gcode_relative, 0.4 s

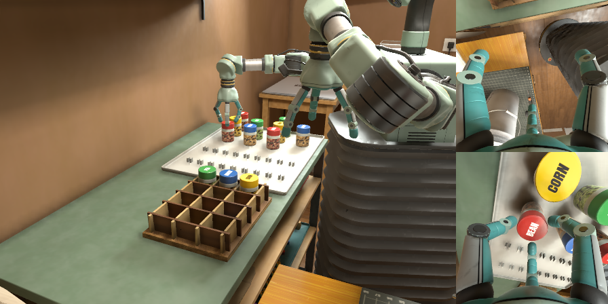R 560 -512 98, 0 0 -100, -88 48 0, 59, tips 0 -36 147, 33 19 146, -32 19 146. L 303 255 328, 0 0 -100, 0 -100 0, 142, tips 0 82 147, 71 -41 147, -71 -41 147. Base. Camera 444 1089 594, 7 -93 -37, -100 -7 0

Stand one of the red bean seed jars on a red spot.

T1 G91 G1 X0.1 Y-0.5 Z-8.9 A0.0 B0.0 C0.0 S38.0
T1 M100 (thumb) 0.0 6.7 -2.4
T1 M100 (index) -7.4 -5.0 -2.4
T1 M100 (middle) 9.6 -5.6 -2.4
